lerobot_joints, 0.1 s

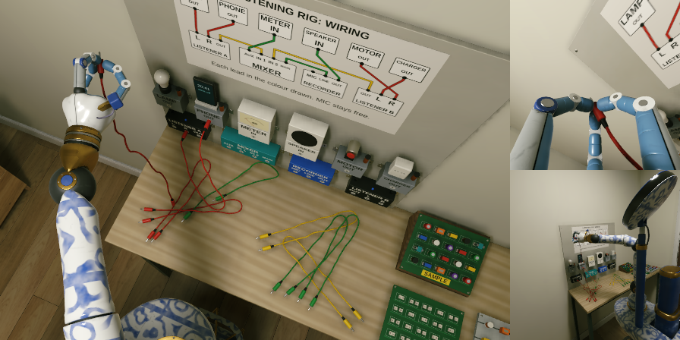R joints -27 -6 10 92 96 -18 72, 549 280 611, 95 32 4, 11 -17 -98, 8, tips 0 -11 133, 11 6 133, -11 7 134. Torso joints 461. Base. Camera 199 -172 1282, 35 13 -93, 38 -92 1
{"j1.pos": -26.9, "j2.pos": -6.2, "j3.pos": 10.2, "j4.pos": 91.7, "j5.pos": 96.1, "j6.pos": -18.2, "j7.pos": 72.5, "grip.pos": 6, "thumb_x.pos": 0.0, "thumb_y.pos": -11.0, "thumb_z.pos": 133.1, "index_x.pos": 11.0, "index_y.pos": 5.9, "index_z.pos": 133.4, "middle_x.pos": -11.2, "middle_y.pos": 6.8, "middle_z.pos": 134.4, "t1.pos": 460.9, "forward.pos": 0.0, "left.pos": 0.0, "turn_left.pos": 0.0}

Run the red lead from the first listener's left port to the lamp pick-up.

{"j1.pos": -26.9, "j2.pos": -6.2, "j3.pos": 10.2, "j4.pos": 91.7, "j5.pos": 96.2, "j6.pos": -18.2, "j7.pos": 72.3, "grip.pos": 0, "thumb_x.pos": 0.0, "thumb_y.pos": -8.3, "thumb_z.pos": 131.8, "index_x.pos": 2.9, "index_y.pos": 2.9, "index_z.pos": 128.3, "middle_x.pos": -3.4, "middle_y.pos": 3.9, "middle_z.pos": 129.7, "t1.pos": 460.9, "forward.pos": 0.0, "left.pos": -0.1, "turn_left.pos": 0.0}
